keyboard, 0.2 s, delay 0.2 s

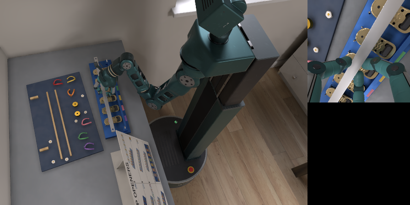R -163 1050 648, -20 98 -5, 94 21 26, 18, tips 0 -22 153, 12 7 151, -14 8 151. Base. Camera 1135, 7 87 49, 100 -9 0

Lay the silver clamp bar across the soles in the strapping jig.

> d14 f4 w8 x15 thumb 0 1 0 index 0 0 1
